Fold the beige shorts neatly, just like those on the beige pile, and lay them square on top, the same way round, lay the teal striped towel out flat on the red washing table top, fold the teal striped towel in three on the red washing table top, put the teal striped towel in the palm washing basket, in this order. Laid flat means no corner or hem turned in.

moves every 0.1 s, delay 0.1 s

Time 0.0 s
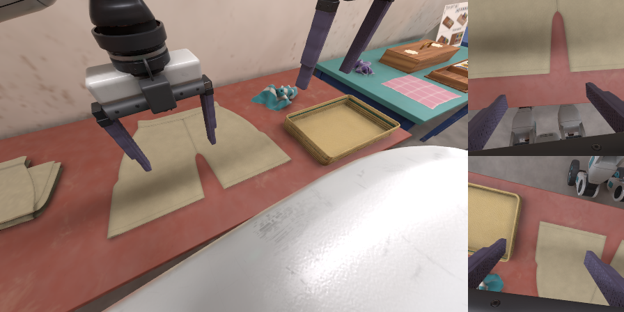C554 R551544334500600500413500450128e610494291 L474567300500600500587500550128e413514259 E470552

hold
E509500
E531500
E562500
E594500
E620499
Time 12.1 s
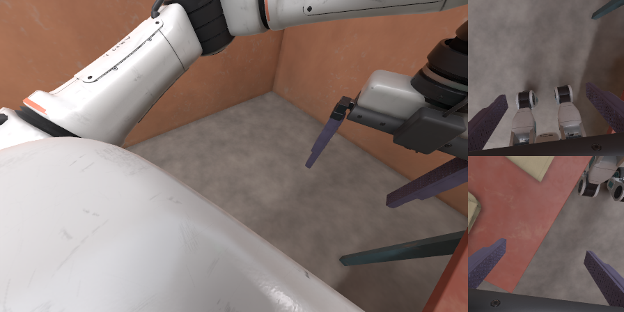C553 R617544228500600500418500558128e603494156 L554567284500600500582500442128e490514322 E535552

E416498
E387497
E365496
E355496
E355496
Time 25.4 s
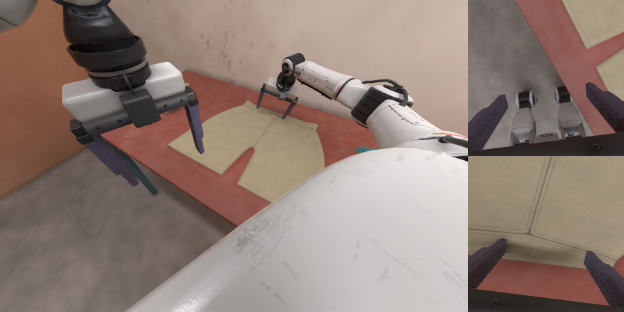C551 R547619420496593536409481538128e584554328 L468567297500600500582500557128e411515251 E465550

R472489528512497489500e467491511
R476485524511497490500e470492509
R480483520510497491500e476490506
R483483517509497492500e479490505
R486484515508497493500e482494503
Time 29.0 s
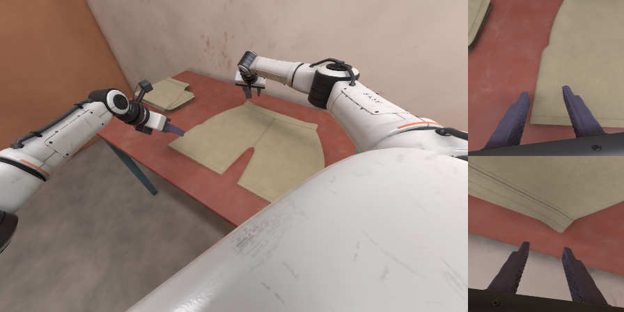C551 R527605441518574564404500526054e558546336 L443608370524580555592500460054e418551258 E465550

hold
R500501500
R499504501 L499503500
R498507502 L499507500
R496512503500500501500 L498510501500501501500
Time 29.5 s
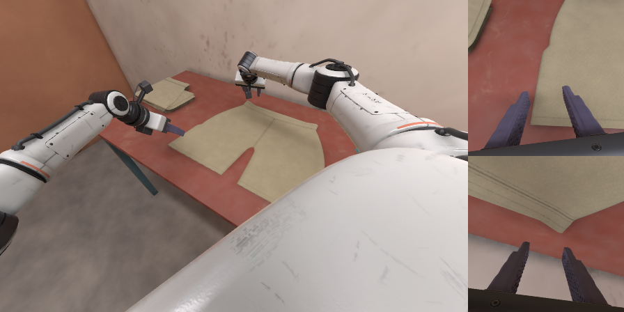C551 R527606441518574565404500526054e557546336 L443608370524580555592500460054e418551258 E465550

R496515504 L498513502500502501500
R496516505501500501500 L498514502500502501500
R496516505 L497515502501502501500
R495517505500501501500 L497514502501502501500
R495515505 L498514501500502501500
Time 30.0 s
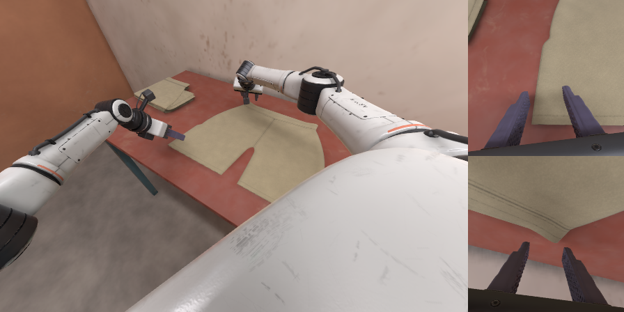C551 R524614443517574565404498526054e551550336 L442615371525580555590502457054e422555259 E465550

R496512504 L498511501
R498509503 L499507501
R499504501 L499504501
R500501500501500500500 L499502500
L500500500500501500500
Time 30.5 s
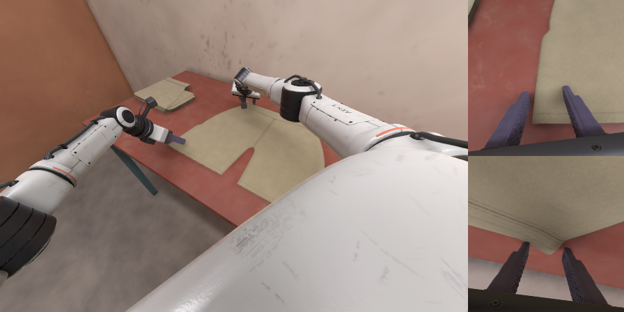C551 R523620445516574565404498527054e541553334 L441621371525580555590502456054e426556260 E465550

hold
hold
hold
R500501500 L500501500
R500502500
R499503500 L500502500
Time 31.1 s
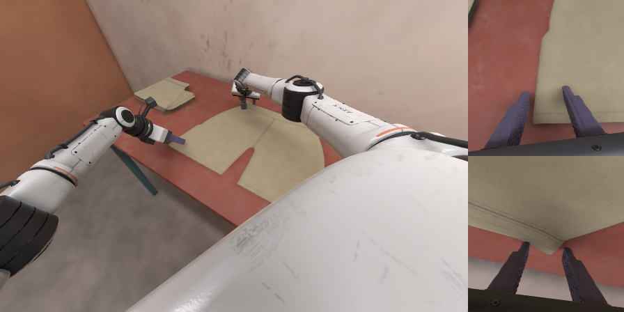C551 R523620445517574565404497527054e542554334 L441621371525580554589502455054e426556260 E465550

R500503500 L500502500
R500503500
R500503500 L501501500
R499503500
R500502500 L500502500
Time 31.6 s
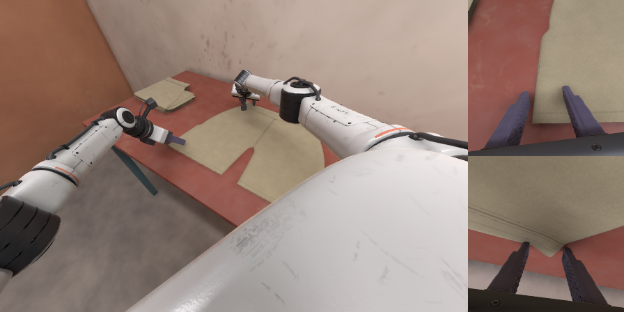C551 R523622445516574565404497527054e541554334 L441622371525580554589502455054e426557260 E465550

R500502500
R500503500 L500501500
hold
hold
L500501500
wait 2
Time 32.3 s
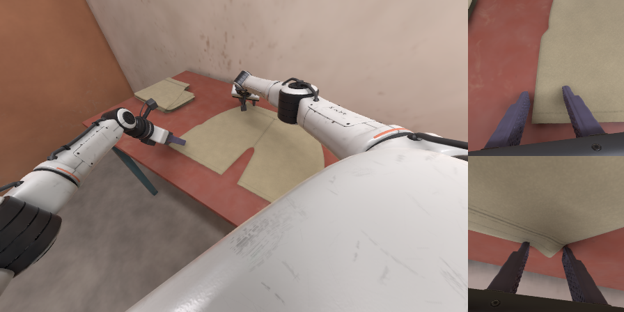C551 R523622445517574565404498527054e540555334 L441622371525580554589502455054e427557261 E465550

R500503500499501500500 L500502500500501499500
R501503499498502499500 L500503500499502499500
L500503500499501499500
L500503500
hold
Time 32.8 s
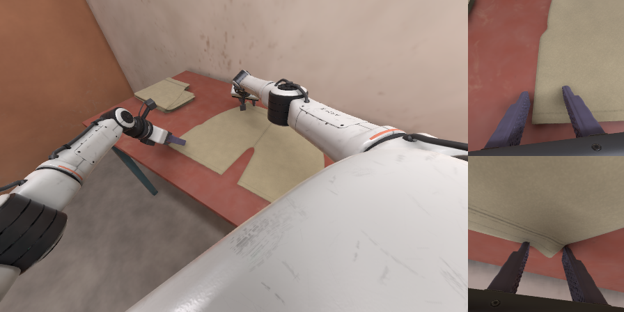C551 R523622445519574564404499529054e533555332 L441622372528580554589501453054e428557261 E465550

R500503500
hold
hold
R501503499500501500490 L501503500499500500484
R504503498499501500490 L504503498
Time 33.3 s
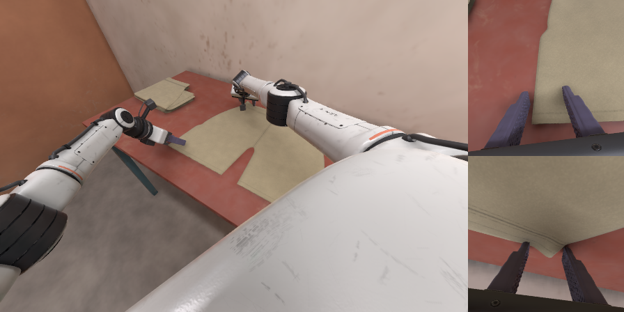C551 R523622445519574564404499529054e532555332 L441622372528580554589500454054e429557262 E465550

R507504498499500499490 L506503496499500499500
R505504498499500500491 L504503497
R504503499499500500500
R501504500499500500503
L500503500
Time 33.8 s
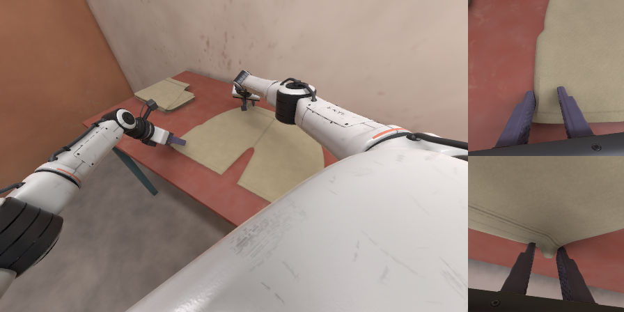C551 R525622444520574564404501529035e538555334 L443622371529580553589499454038e427558261 E465550

hold
hold
hold
hold
hold
R503504499500500500490 L501503499500500501490
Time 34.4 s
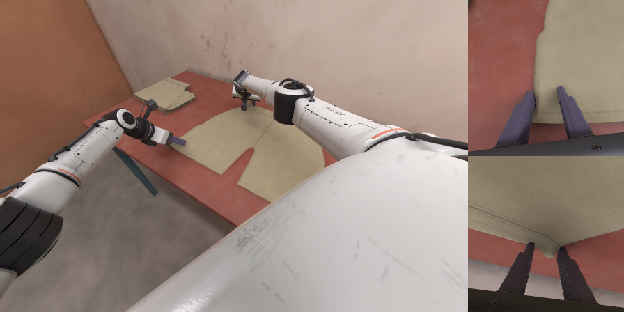C551 R525622444520575564404501529038e537555333 L443622371529580553589499454038e427558261 E465550

R507505498500500500490 L504503497500500501490
R508505498499500500490 L506504497499501500490
hold
R502505500499500501491
R502505500500501501490 L499504500500499501491
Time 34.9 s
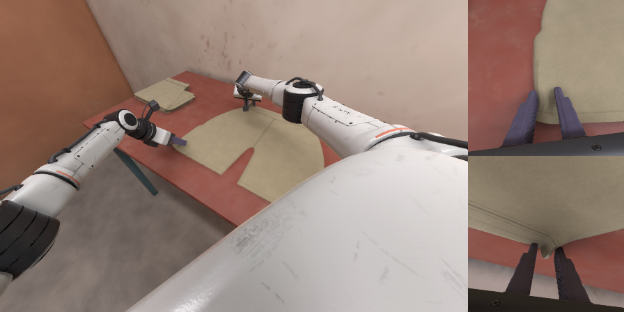C551 R526622444520574564404501529028e543555334 L445622370529580553588499453028e425558260 E465550

R501505500500501501490
R500505500499500500503 L498504500499500500503
L498504500499500500500
hold
hold
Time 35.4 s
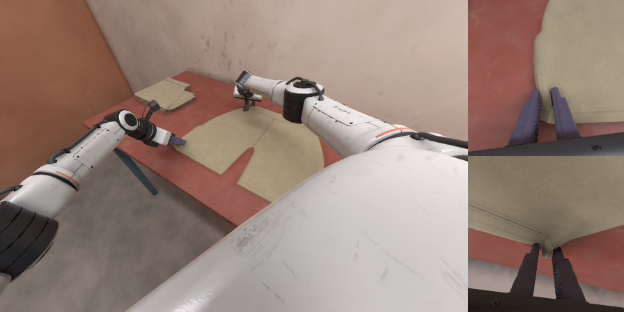C551 R526622444520574564404501529022e543554334 L445622370529579553588499453022e425558260 E465550

hold
hold
R503505499499500500490 L501504499499500501490
R506505498499500500490 L503504498499500501490
R507505498499500500490 L504505497499500500490
L502505498500500500493
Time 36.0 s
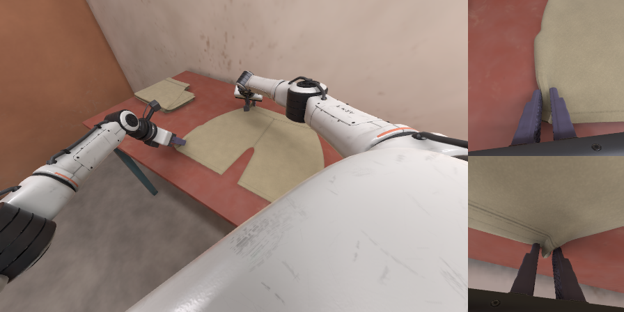C551 R528622444520574564404501529013e545554335 L446622369529580553588499453014e424559259 E465550

R503505500500501500494 L501505499499500500493
R503505500500501500494 L500505499499500500493
R502505500499500500495
L500505500499500501494
R502505500 L500505500499500501494
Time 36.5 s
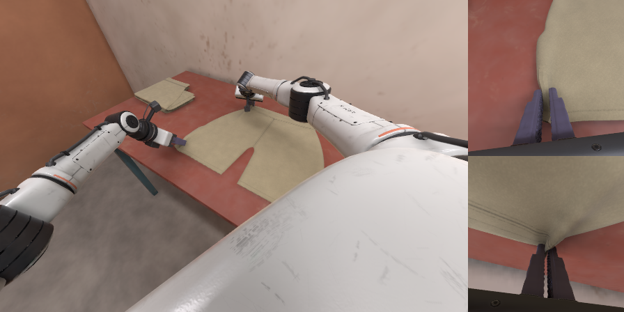C551 R528622443520574564404501529005e547554335 L446622369529579554588499453011e423559259 E465550

L500505499499500500495
hold
hold
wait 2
R503501500 L500499499498500500500
R503497499500500501500 L501492499
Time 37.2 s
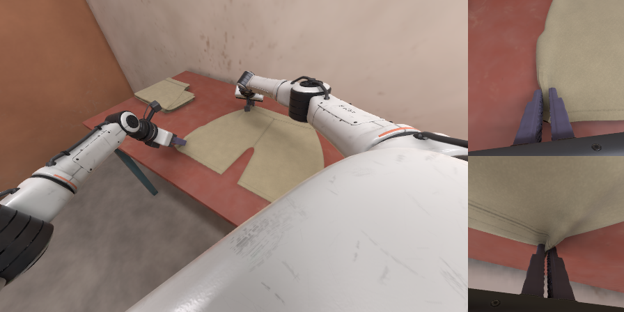C551 R528622443520574564404501529005e547554335 L446622369529579554588500453011e423559259 E465550

R505491499 L503483498497501501500
R506486499500500502500 L505475497
R506484498 L507472496498501500500
R505484498501500501500 L507473495498501500500
R506485497501500501500 L510474493497501499500
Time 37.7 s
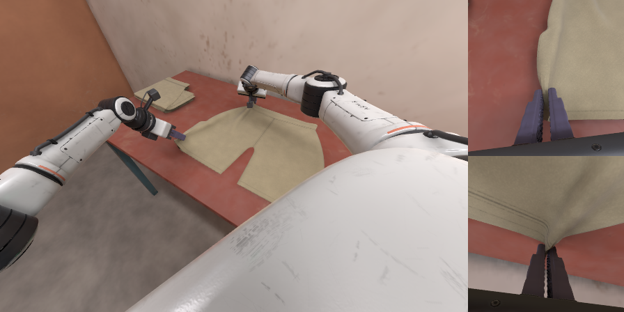C551 R530617442518575564404498529005e555551336 L448612367529582550588498452010e421554259 E465550

R507486496500500502500 L511475493
R507485496 L512475492498501499500
R508486496500501501500 L513476491498501500500
R508487495501501501500 L514477491498501500500e496485500
R509487495501500502500 L515478491498501499500
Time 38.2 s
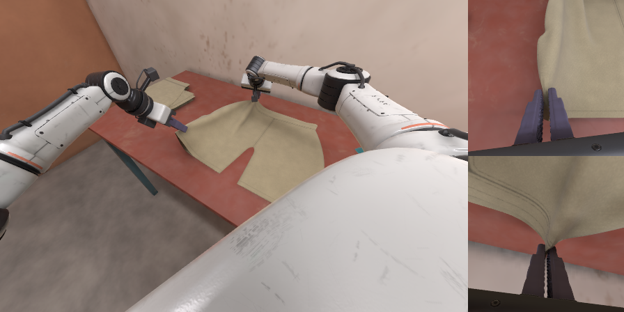C551 R533608440516575564404496529005e565547335 L455598363530583547587496451010e418547259 E465550

R510488494 L516479490497501499500
R510489494500500501500 L517480489497501499500
R510489494501500501500 L518480489498502499500
R510488494501500502500 L517480489498502500500
R510488494 L517480489497501500500
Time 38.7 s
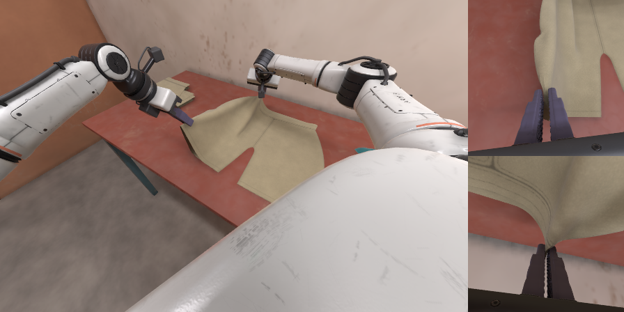C551 R539602436515574566405493529005e575544333 L464586357532585542586493449010e417541259 E465550

R510489494500500501500 L518481488497501499500
R510489494500500501500 L518481488498501499500
R510489494500500502500 L518481488498501499500
R511490493 L519481488497501499500e505485502
R512490493501500501500 L519482488
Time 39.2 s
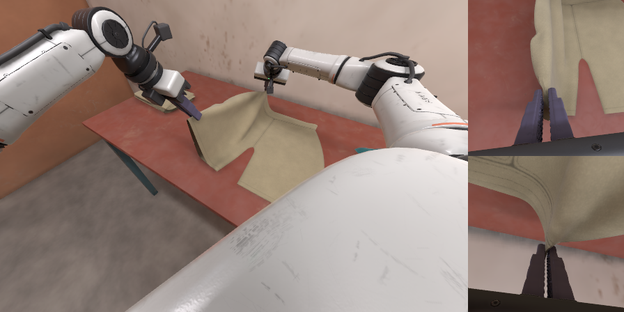C551 R544595433512574566405490529005e584541330 L473575351534586538585490448010e419535260 E465550

R511490494501500501500 L518483488498501500500
R511490493501500502500 L519483488498501500500
R512491493 L521484487497501499500
R513492493500500501500 L522486486
R512493492500500501500 L521487486498501499500
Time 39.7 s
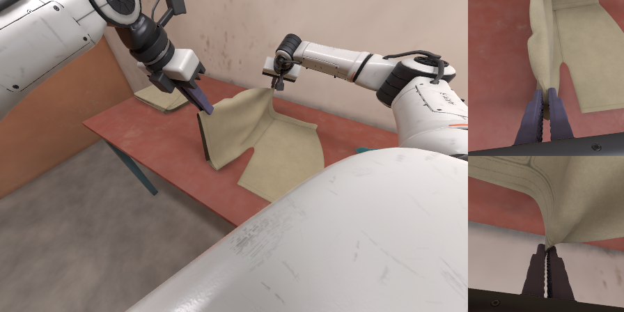C551 R551590429510573567405487529005e592540326 L484566344535587534584487447010e422529261 E465550

R512494492501501501500 L522489486498501500500
R513495492501501502500 L523492485498501500500
R514497491 L523494485498501499500
R514499491500500501500 L524497485497501499500
R514500492500500501500 L525500484497501499500e508495502
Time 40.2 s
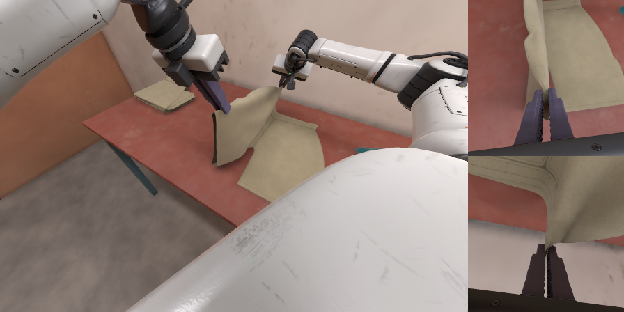C551 R558587424509573568406485529005e600539321 L497560336536588530583484447010e426525262 E465550

R515501492501500501500 L525502484
R513501491501500501500 L523502485498501500500
R511501493500500501500 L518502488
R508501496500500501500 L513502491499500499500
R503501498 L507502495499500499500
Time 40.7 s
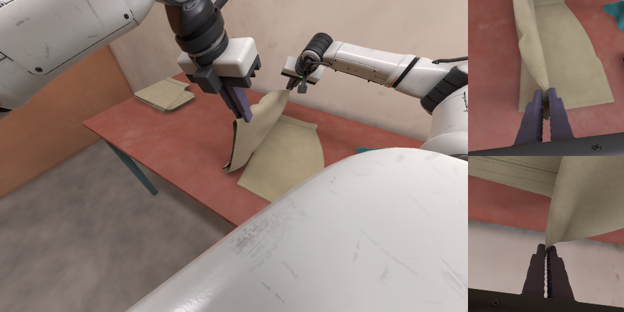C551 R565587419508573568406483529005e607538315 L509561328537589526582482446010e430524263 E465550

hold
hold
R501500500
hold
hold
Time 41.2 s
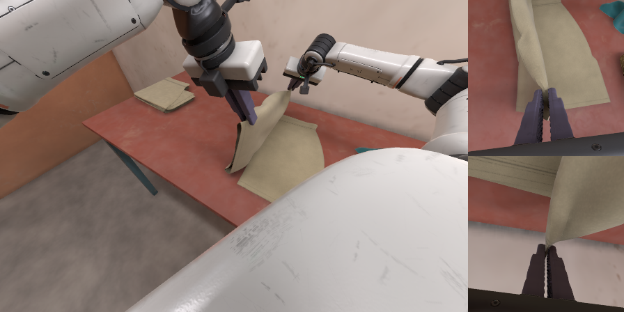C551 R566587419507573568406482529005e608538314 L511561326538589525582481446010e431524264 E465550

hold
hold
hold
hold
hold
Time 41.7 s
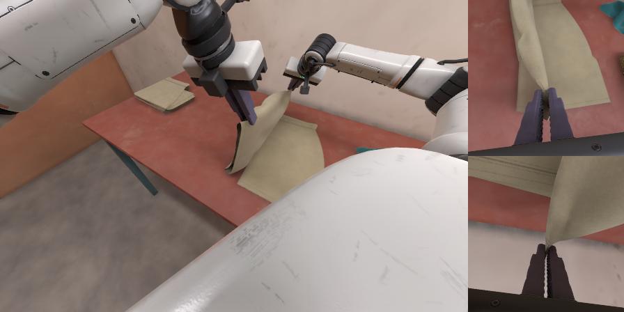C551 R566587419507573568406482529005e608538314 L511561327538589525582481446010e431524264 E465550

hold
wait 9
R499500500
R498500500 L499499500
R498500501 B500500498
R498500501 L498500500 B500500496
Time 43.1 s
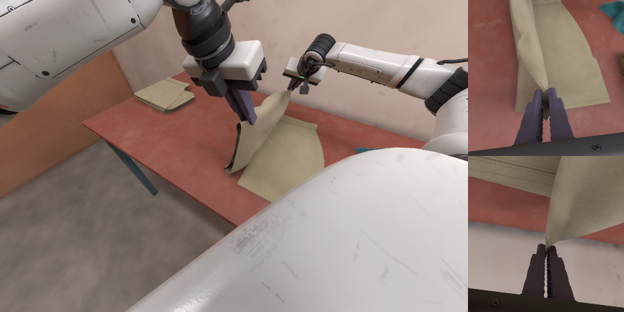C551 R566587419507573568406482529005e608538314 L511561327538589525582481446010e431524264 E465550

R498500501500499501500 L498500500500499500500 B500500495
R495500501 L497500500 B500500494
R493499502500499500500 L496500499500499500500 B500500493
R491500502 L495500499500499500500 B500500492
R490500502500498500500 L495500500500499500500 B500500491
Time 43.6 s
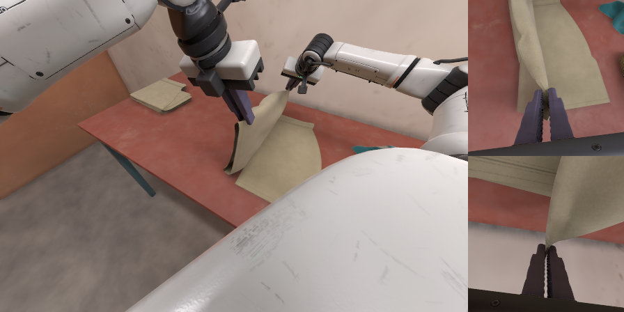C551 R563587419506573568406482528005e607538315 L510561327537589526583481447010e430524263 E465550

R489500503 L494500500500498500500 B500500489
R487500503500498500500 L493500499 B500500487
R485500503501498500500 L492500499500498500500 B500500487
R483500504501498500500 L491499499500498500500 B500500486
R480500504500497500500 L489499499500497500500 B500500485
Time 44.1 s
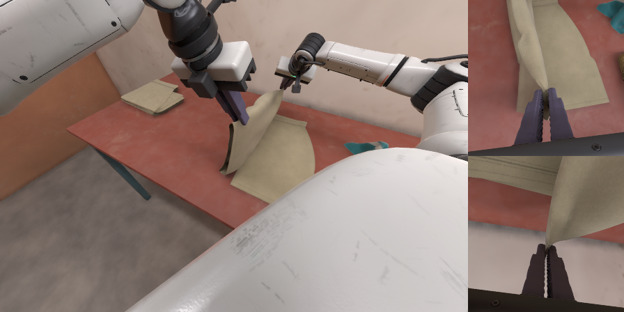C551 R557587421504572569405482524005e604539318 L506561326537589528584481450010e427525262 E465550

R480499504500497500500 L488500499499497500500 B500500483
R478499504500497500500 L488500499499497500500 B500500482
R477500505500497500500 L488500499500497500500 B500500482
R475500504500497500500 L487500498500497501500 B500500481
R473499504501496501500 L486500498500496500500 B500500480
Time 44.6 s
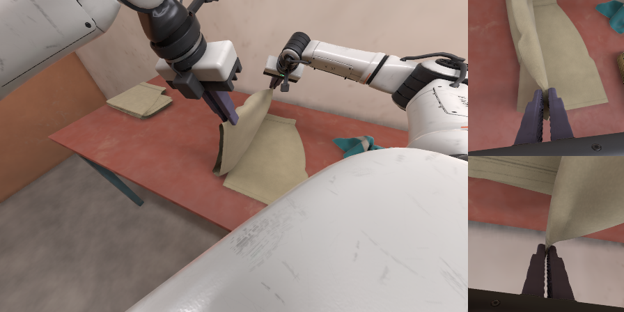C551 R545587423500573569403482519005e597540323 L500561326535589529587481455010e422525260 E465550

R472499504501496501500 L485500498500496500500 B500500479
R471500503500496500500 L484500498500496500500 B500500479
R470500503500496500500e482497510 L484500497500496500500 B500500478
R468499502500496500500 L484499496499496500500e488497492 B500500478
R468499502500495500500 L484499496499496500500 B500500477
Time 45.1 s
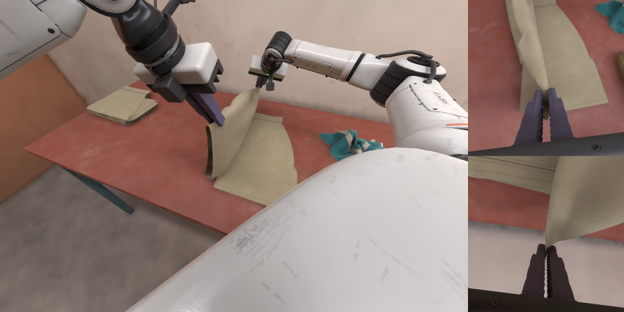C551 R529587425495573569402482511005e588540328 L491561325533589532590481462010e415526257 E465550

R468501501500495500500 L483500496500495500500 B500500477
R467501501500496500500 L482500496500495500500 B500500476
R466500500501496500500 L482500495500496500500 B500500476
R466499499501495500500 L483500495499496500500 B500500476
R465500499500495501500 L482500495499495501500 B500500476
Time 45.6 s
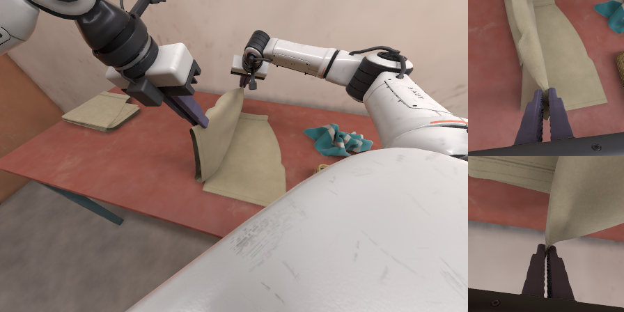C551 R510587426489572568402482503005e576540333 L482561323530589535593481470010e408525252 E465550

R464500499500495501500 L482500494500495501500 B500500476
R465500498500495500500 L482500493500495500500 B500500476
R465499497500495500500 L482500493500495500500 B500500476
R465499496500495500500 L483499493500496500500 B500500476
R465500495501496500500 L483499493500495500500 B500500477
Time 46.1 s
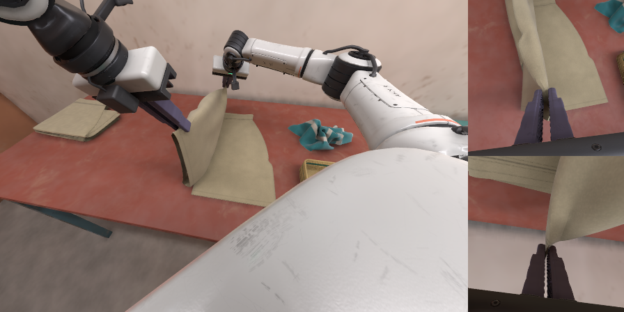C551 R491587425482573566402482493005e563540336 L471561320526589537596481479010e402526247 E465550

R465500495501496500500 L483500493499495500500 B500500477
R466500495500495500500 L483500492499496500500e489499488 B500500477
R467500494500495501500 L484500492500496500500e489498487 B500500478
R467499493500495501500 L485499492500495500500 B500500479
R468500493500495500500 L485500492500495500500 B500500479
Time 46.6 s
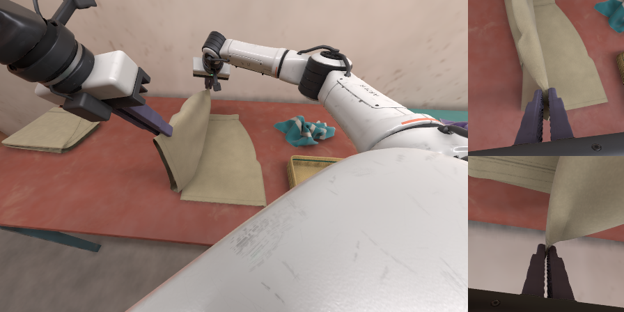C551 R471587422476572565403482485005e550540337 L462561315523589539597481487010e395526240 E465550

R469500493500496500500 L485500492500496500500 B500500480
R470500493501496500500 L486500492499496500500 B500500481
R471499492501496500500 L486500492499496500500 B500500481
R473499492500496500500 L487500492500496500500 B500500482
R474499492500497501500 L488499492500496500500 B500500483
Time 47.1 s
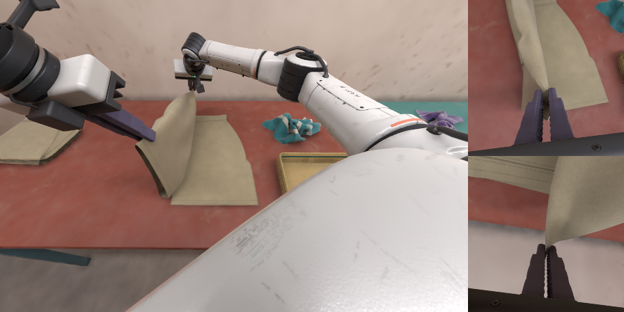C551 R454587418471572563404482476005e536540335 L454561311519589541598481496010e391527234 E465550

R475499492500497501500 L488499492500497500500 B500500484
R476500492500496500500 L489500492500497500500 B500500485
R477500492500496500500 L490500493500497500500 B500500487
R479499493500497500500 L490500493500497500500 B500500488
R481499493500498500500 L491500493499497500500 B500500489
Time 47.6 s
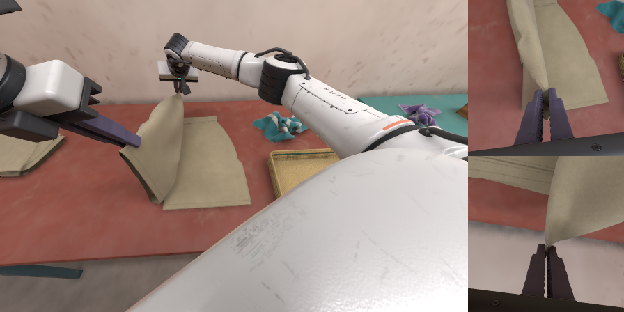C551 R440587414467573560406482470005e525540331 L447561307516589543598481502010e387527228 E465550

R483500493501498500500 L492500494499497500500 B500500490
R485500494501498500500 L494499495500498500500 B500500491
R487500495500498500500 L494499495500498500500 B500500492
R488500495500498501500 L494500496500498500500 B500500493
R489500495 L496500496 B500500495
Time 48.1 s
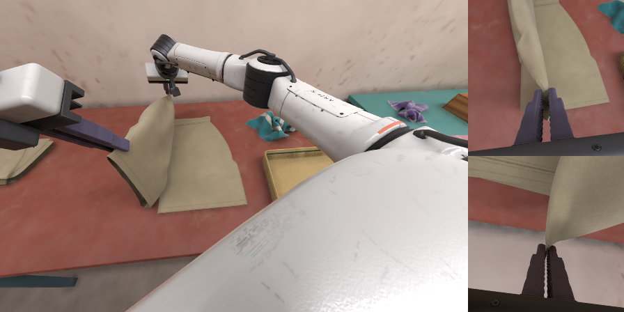C551 R431587410464573559408482466005e517540328 L443561304514589543598481507010e385528224 E465550

R491500496500499500500 L497500497500499500500 B500500496
R492499497 L496500497
R494500498500499500500 L497500497500499500500
R495500498 L498499498500499500500
R498500499 L499499499
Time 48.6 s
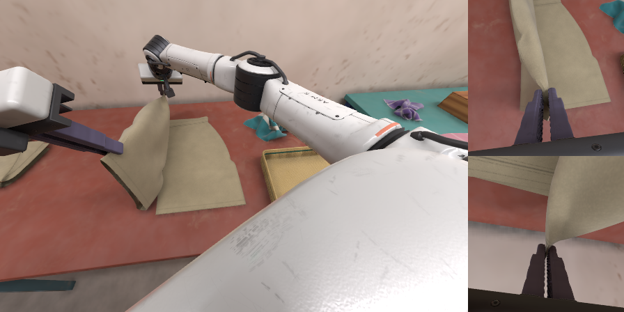C551 R426587408463572558409482464005e512539325 L441561302513589543598481509010e384528222 E465550

R498500500500499500500
R499500500
hold
hold
R500500500
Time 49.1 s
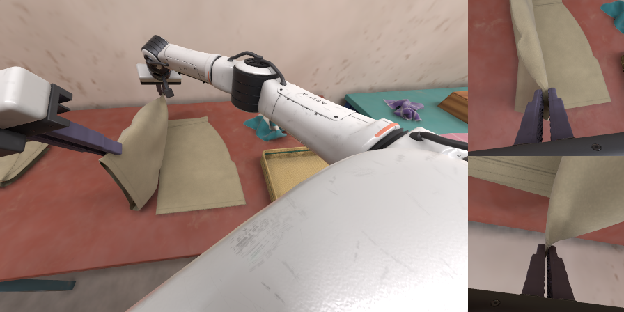C551 R425587408462572558409482463005e511539324 L441561302513589543598481510010e384528222 E465550

hold
hold
hold
hold
hold
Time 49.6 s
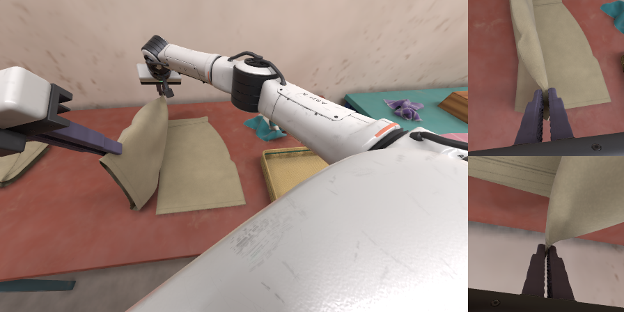C551 R425587408462572558409482463005e511539324 L441561302513589543598481510010e384528222 E465550

hold
hold
hold
hold
hold
R503500500 L505501501
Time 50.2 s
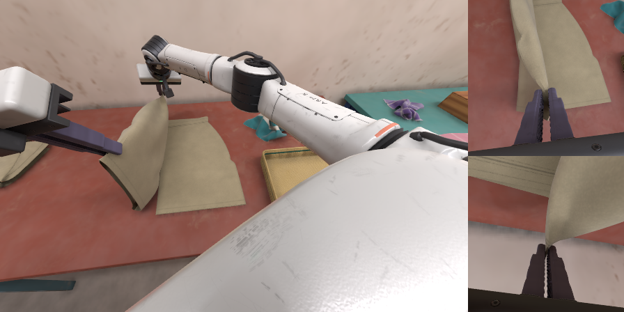C551 R425587408462572558409482463005e511539324 L441561302513589543598481510010e384528222 E465550

R507500501 L512502501499500501500
R512502502499501501500 L519503502498500502500
R514503502 L522505503498499502500
R515503501 L524507503498499501500
R515504501499501501500 L524508503498500501500
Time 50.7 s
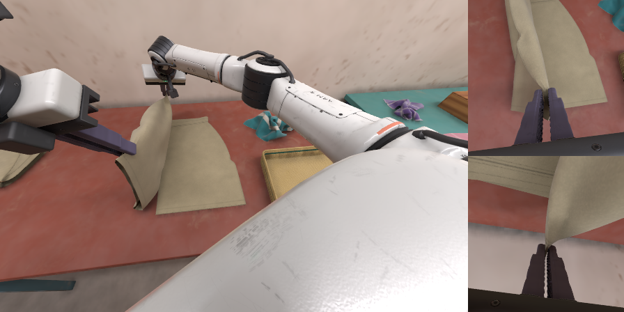C551 R430588408462572558409481464005e518540328 L448563303511590542598483511010e387526228 E465550

R514505502 L523509503497500502500
R514506502499501501500 L523511503497500502500
R513507501 L523512503498500501500
R512508501499501501500 L521514502497500501500
R512509501 L520515502497500501500
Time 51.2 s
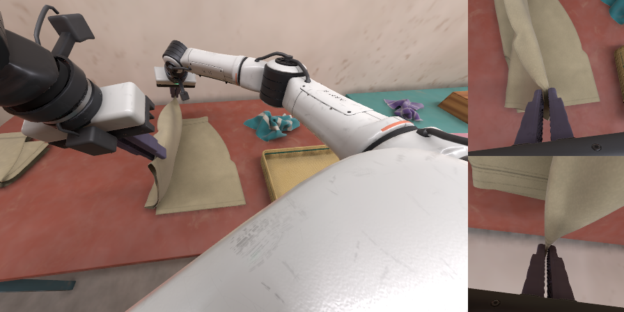C551 R438591409462573557408479465005e528542332 L461568305508593537598487512010e395525240 E465550

R511509501499500501500 L520516502498500502500
R511509501 L520517501498500502500
R510509501499501501500 L519517501497499501500
R509509501 L518517502497499501500
R509508502 L518518502497500501500e516501513
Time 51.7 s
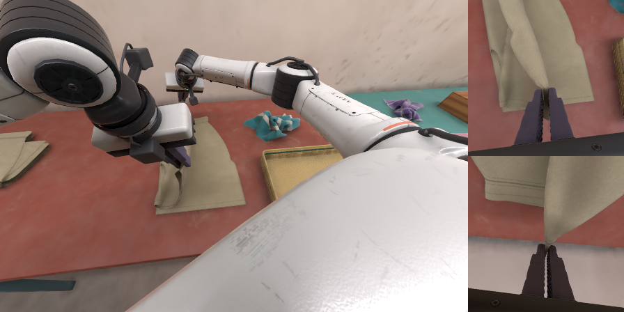C551 R444596410461573557408477467005e535545334 L472578306505595532599491513010e404527249 E465550

R509509501499501501500 L518518502497500502500e517501513
R509509501 L517518502498500502500
R508509501 L516520502498500501500
R508510501499501501500 L516520502497500501500
R508511501 L515521501497500501500
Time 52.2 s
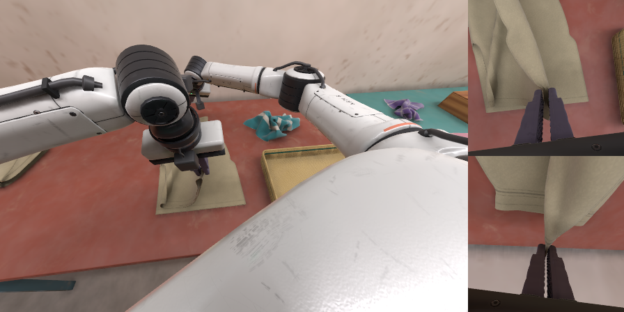C551 R449601410461573556408476468005e540547335 L482588307501596527599495514010e414529256 E465550

R509511501 L514521501498500502500
R508511501500501501500 L513522501498500502500
R507511501 L513522501497500501500
R506512501499500501500 L512523502497500501500
R506512501 L510523501498500501500
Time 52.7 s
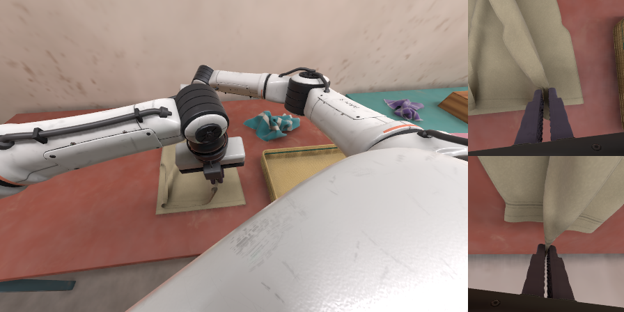C551 R453607411461573556408474470005e544550335 L490600307498598521599499514010e423535262 E465550

R505509501499501501500 L507518501498500501500
R503506500 L505513500499500501500
R501503500 L502507500
hold
R500500500
